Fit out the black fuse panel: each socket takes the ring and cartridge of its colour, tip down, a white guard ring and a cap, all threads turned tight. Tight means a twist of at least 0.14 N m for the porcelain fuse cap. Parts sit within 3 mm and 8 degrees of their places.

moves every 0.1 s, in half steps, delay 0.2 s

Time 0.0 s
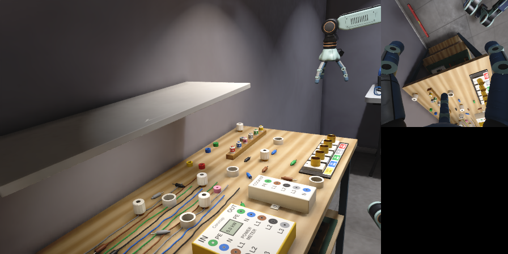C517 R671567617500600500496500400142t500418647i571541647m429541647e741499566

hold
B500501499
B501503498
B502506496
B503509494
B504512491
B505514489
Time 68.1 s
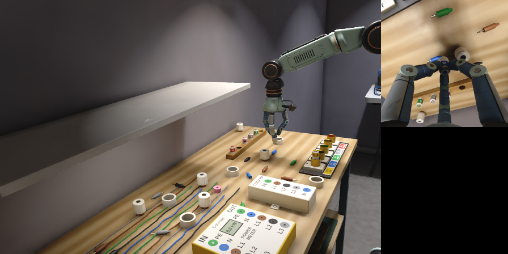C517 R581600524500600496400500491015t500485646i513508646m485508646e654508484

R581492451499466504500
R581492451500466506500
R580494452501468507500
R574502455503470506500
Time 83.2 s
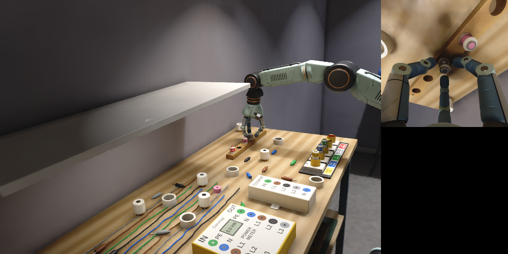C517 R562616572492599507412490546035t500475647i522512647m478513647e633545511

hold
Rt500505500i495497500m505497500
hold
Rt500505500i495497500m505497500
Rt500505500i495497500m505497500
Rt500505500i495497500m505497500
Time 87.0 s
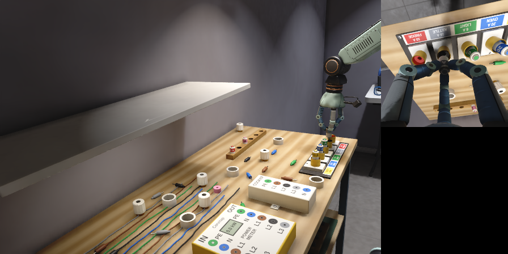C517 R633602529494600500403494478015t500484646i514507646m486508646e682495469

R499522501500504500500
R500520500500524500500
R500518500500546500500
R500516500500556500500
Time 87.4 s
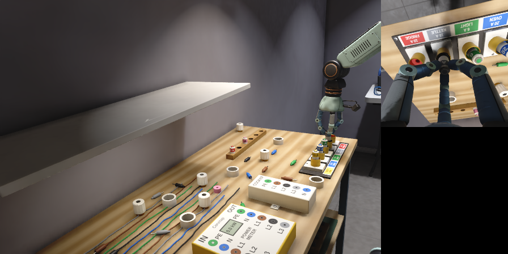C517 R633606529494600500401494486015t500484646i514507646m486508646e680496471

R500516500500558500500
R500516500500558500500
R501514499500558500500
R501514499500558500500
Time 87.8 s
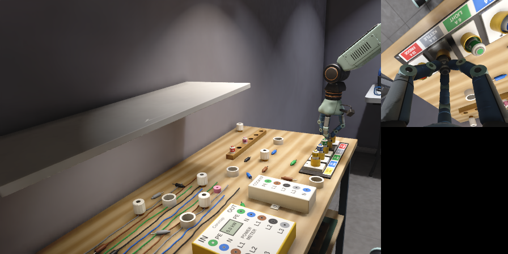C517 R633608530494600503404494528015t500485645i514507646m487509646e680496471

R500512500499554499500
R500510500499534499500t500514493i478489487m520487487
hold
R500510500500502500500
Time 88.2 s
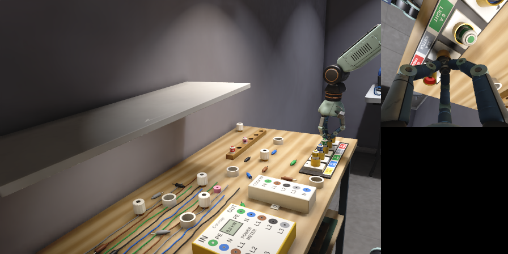C517 R633609529496600505421494561015t500485645i515507646m487509646e680496471

Ri477490487
Rt500511495i482493491m515490491
R500508500t500504498i494497497m505496497
Rt500499500i501500500m499500500
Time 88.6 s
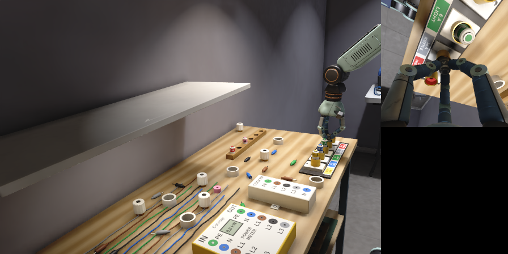C517 R633609529496600505421493561015t500485645i515507646m487509646e680496471

R500506500t500497500i503501500m498502500
R500502500t500495500i504502500m496503500
Rt500490500i507506500m491505500
R500492500t500492500m492504500
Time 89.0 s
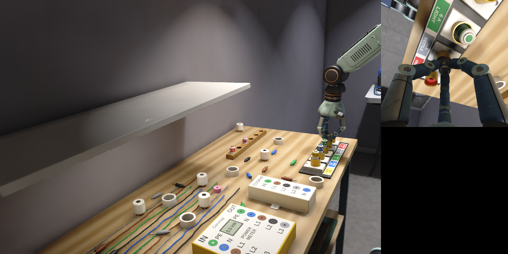C517 R633609529496600505421494561022t500481646i518508646m485510646e680496471

R497468500t500496501m495502501
R487448501499498501500
R455452503496494501500i500500501
R419470507496490501500
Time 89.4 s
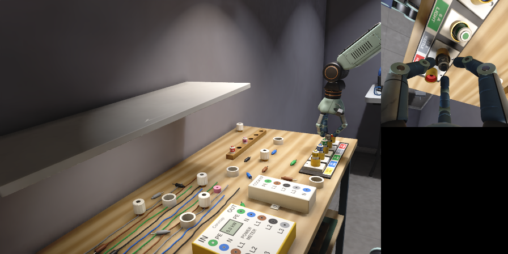C517 R632603530496600505421494561037t500474647i523513646m477514647e682495469

R400490509494490503500i499500500
R395502508494490503500
R394506506496490504500
R394506506497492506500
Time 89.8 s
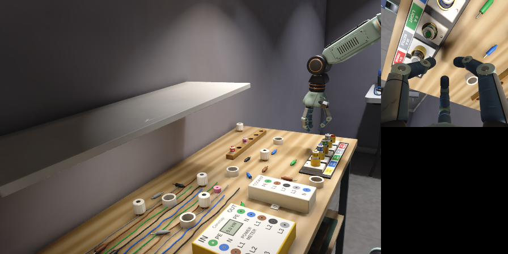C517 R615599531495600501417495556037t500474647i523513647m477514647e676497474

R395506508497494508500
R394506509497494508500
R394506509499494507500
R394506506500496508500
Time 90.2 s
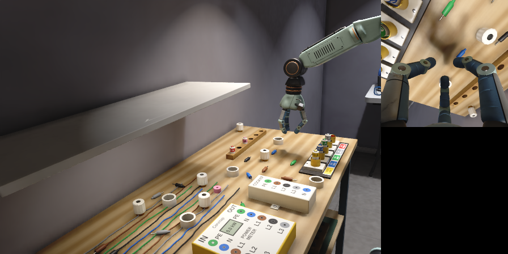C517 R588601533491600497414493551036t500474647i522513647m477514647e659506485

R394506506500496511500
R394504506500496511500
R392504508500498511500
R394506509501498513500
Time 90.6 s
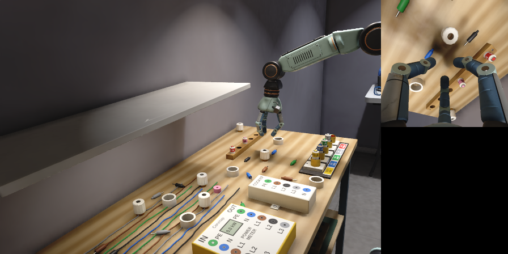C517 R565602534485599496413489548036t500474647i522513647m477514647e645517491

R397510509503498514500
R402514509503498514500
R425522507501500513500
R450530504501500510500
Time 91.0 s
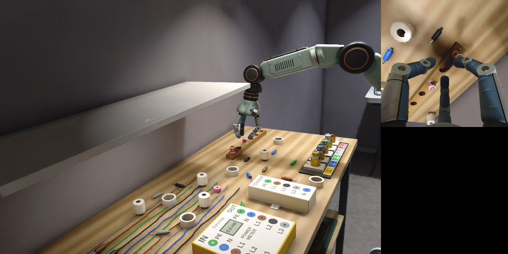C517 R542604536477597497413481546036t500474647i523513647m477514647e632532495

R477520503
hold
hold
hold
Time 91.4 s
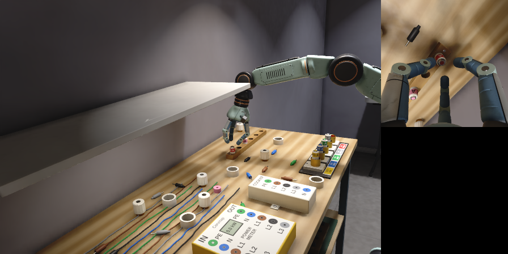C517 R535608536473596498414477546036t500474647i523513647m477514647e628538496

R501514501501500501500
R500528500
R500532500
R499530501
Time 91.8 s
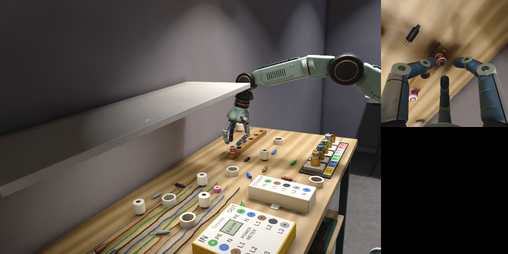C517 R535611536473596498414476546036t500474647i523513647m477514647e628537496

R501522501
R500514500
hold
R500502500
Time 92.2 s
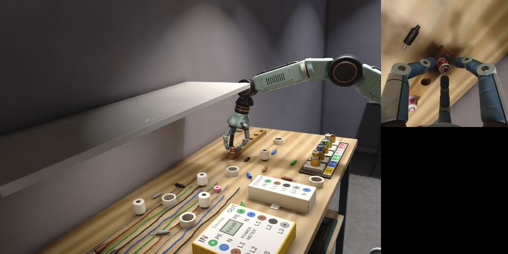C517 R535616536473596498414476546036t500474647i523513647m477514647e628538496

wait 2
Rt500505500i496497500m505497500
hold
Rt500505500i496497500m505497500
Rt500505500i495497500m505497500
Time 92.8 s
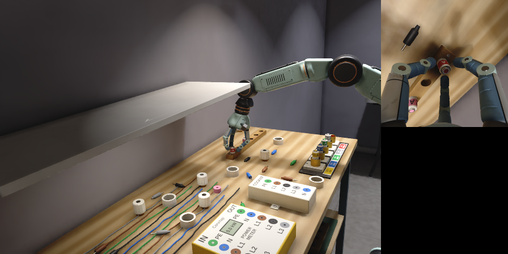C517 R535616536473596498414476546032t500477647i521512647m479512647e628538496

Rt500505500i495498500m505497500
Rt500505500i495498500m505497500
Rt500505500i495497500m505496500
Rt500504498i495497497m506496497
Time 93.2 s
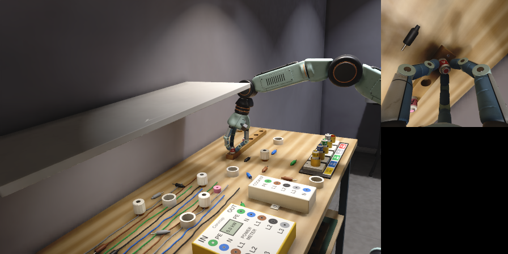C517 R535616536473596498414476546020t500483647i516509647m485509647e628538496

Rt500510495i486492492m514492492
Rt500516491i479488486m521488485
R500484500t500517491i478488486m522488485
R503454500m521488486
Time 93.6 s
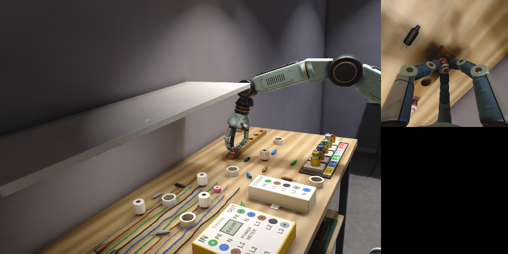C517 R535616536473596498414476546016t500484647i515508647m486508647e628538496

R521440502500496500500
R554446506500488494500
R583462508499482490500
R598478505499478490500
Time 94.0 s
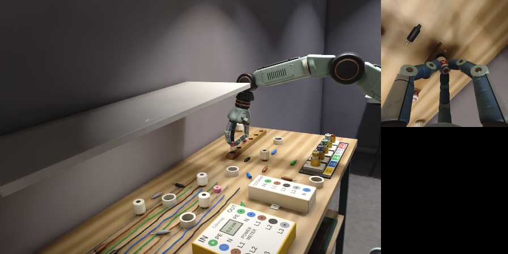C517 R539607537473596498413477544016t500485646i515508646m487508646e632532496

R606488505499478490500
R606492505497478491500
R607494506497478491500
R609494508499480493500
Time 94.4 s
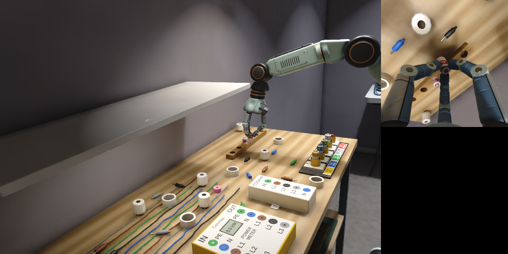C517 R560602538480598493406483530016t500485646i515508646m487508646e645519494

R607492506499482496500
R610492506499482496500
R609494508499484496500
R609494508499484496500
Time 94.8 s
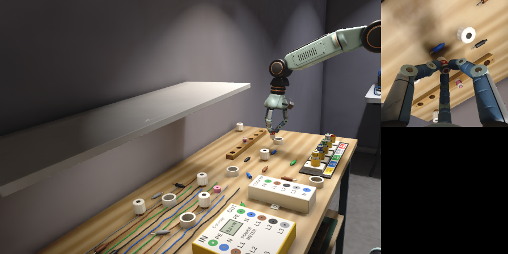C517 R581601539484598490403486517016t500485646i515508646m487508646e654511492

R607492506500486497500
R607492506501488499500
R607494506501490499500
R610494506503490500500
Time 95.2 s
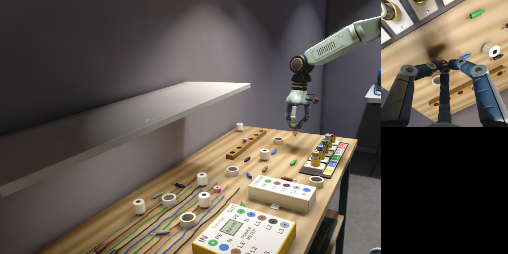C517 R608599540486598488401487505016t500485646i515508646m487508646e669502485

R607494509503492500500
R606498508503494500500
R590510506504496499500
R562526503504498499500
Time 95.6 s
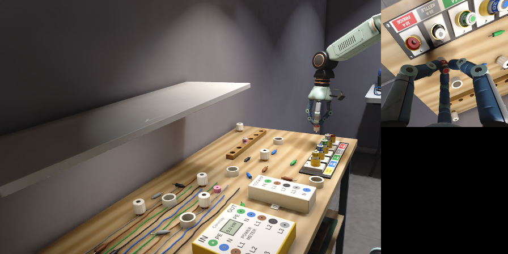C517 R631597542486598489401486498016t500485646i515508646m487508646e678498478

R533528502
R513514502
hold
hold
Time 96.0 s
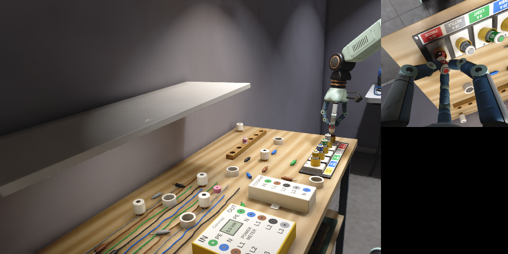C517 R643602542486599491401485496016t500485646i515508646m487508646e679497477

hold
R499500501494500503500
R497500503489500506500
R496500504486500506500
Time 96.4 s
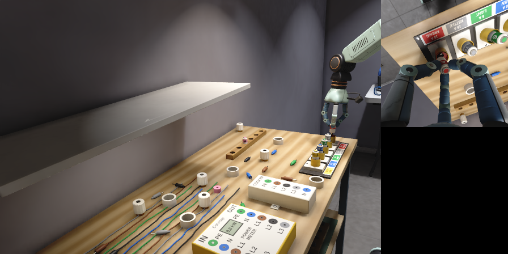C517 R643602542486598489401485497016t500485646i515508646m487508646e679497478

R497500503487498507500
R499500501491500506500i478490486m520489487
hold
hold
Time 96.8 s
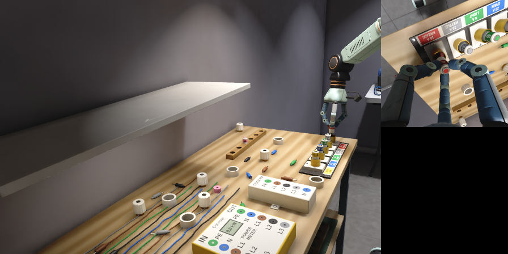C517 R643602543481596481402481497016t500485646i515508646m487508646e678498482

R500504500
R501510499
R501518499
R501522499500504500500
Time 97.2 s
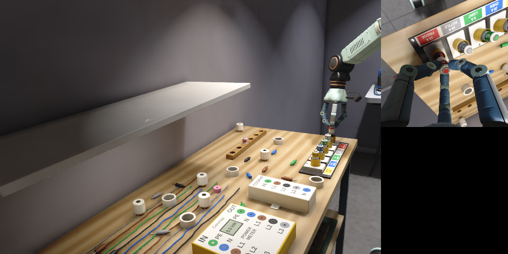C517 R643603543481596480402480498015t500485646i514508646m487508647e678499483

R500520500500524500500
R501516499500546500500
R503516497500556500500
R503516497500558500500
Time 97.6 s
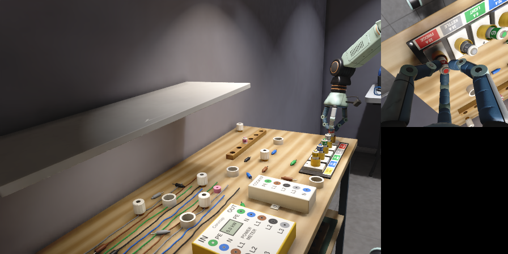C517 R643607542478596484403480516015t500485646i514508646m487508646e678499482

R501516499500558500500
R500516497500558500500
R500514497500558500500
R500512497499554499500
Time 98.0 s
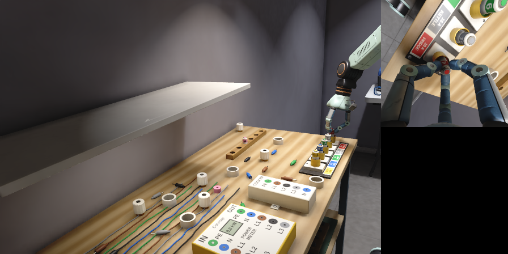C517 R643608542473596494416480550015t500486645i515509646m487510646e679497479

R500510497499534499500
R499510499500512500500
hold
Rt501514493i477490487m519485487
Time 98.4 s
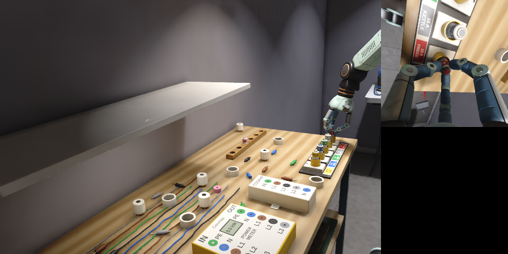C517 R643609542473596502436480574016t500486645i515509646m488510646e681496474

Rt500510495i482492491m515489491
Rt500504499i494497498m505496498
R499506499t500499500i501500500m499501500
Rt500497500i502501500m497502500
R499504501t500495500i504502500m496502500
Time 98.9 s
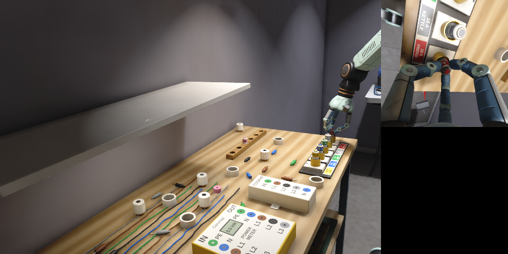C517 R643609542473596502436480574017t500486646i516509646m487510646e681496474

R499500501t500481501i514509500m484508500
R500492500t500480501i515509500m483507500
R497468494500498500500t500486500i510506500m487505500
R490444487499494499500t500495500
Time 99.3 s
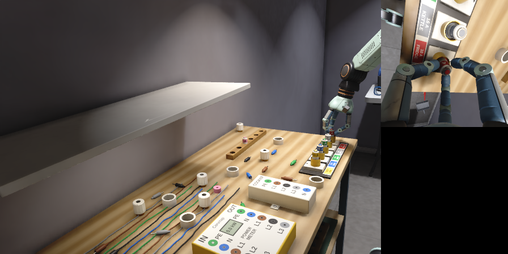C517 R643609542473596502436480574039t500473646i525514647m478515647e681496474

R473450459499480496500
R455470432500466492500
R445486413499458490500
R441496406499454490500
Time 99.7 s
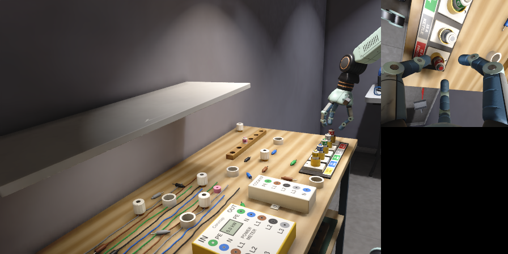C517 R639600536475597499428482567056t500464646i531518647m469519647e684494466

R440502408499450490500
R438502406500448492500
R440502408501448493500
R440502408501448493500
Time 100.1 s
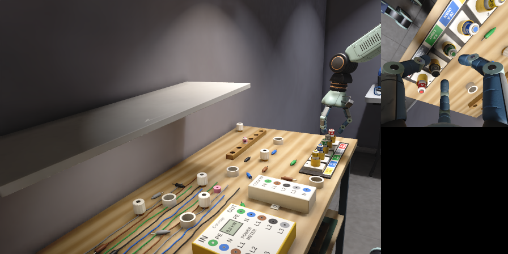C517 R628599518484598493410488542056t500464646i531518647m469519647e686494464

R436502406504446493500
R433504406504446493500
R433508409506448494500
R434514410507452496500
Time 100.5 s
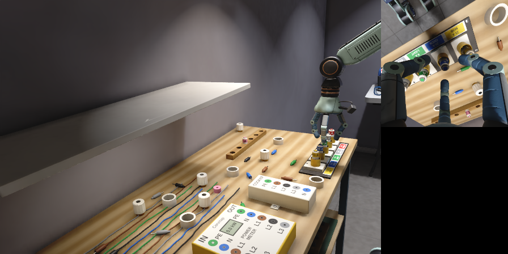C517 R615599498493599491400494503056t500464646i531518647m469519647e685494466

R438518412506454497500
R447524418506458500500
R459530428506466500500
R471536439504474501500
